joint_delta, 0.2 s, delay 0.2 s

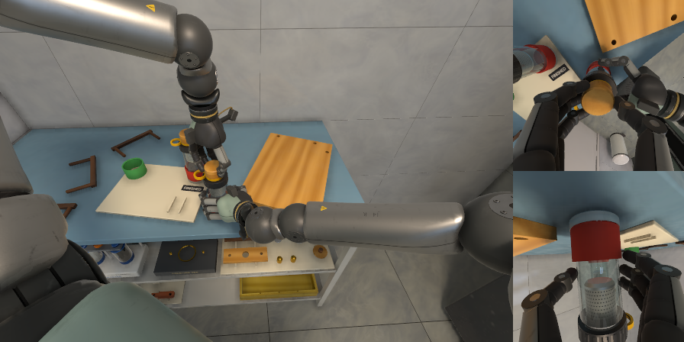R joints 88 -9 -117 93 -1 -33 14, 454 358 877, 36 83 -43, -91 41 1, 63, tips 0 -41 144, 23 44 147, 0 39 147, -23 37 147. L joints -23 135 22 118 -62 31 -141, 454 361 990, 0 1 -100, -25 -97 -1, 42, tips 0 29 145, 23 -22 146, 0 -31 147, -23 -19 146. Torso joints 652. Base. Camera 127 44 1384, 64 36 -68, 49 -87 0

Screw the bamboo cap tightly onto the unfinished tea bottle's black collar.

R515554488591522465484531t500485500i500514500m500516499r500518500 L499492505501495498581485t500472489i500514495m500520495r500511497 B500500500
